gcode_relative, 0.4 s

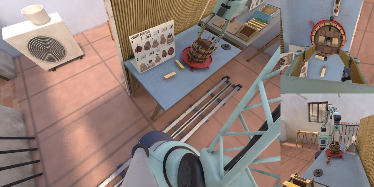R 878 161 987, 0 0 -100, -39 -92 0, 109. Base. Head 31 64. Camera 33 242 1445, 38 23 -90, 51 -86 0

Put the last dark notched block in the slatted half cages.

G91 G1 X4.6 Y-2.1 Z-13.5 A0.0 B0.0 C0.0 S98.0
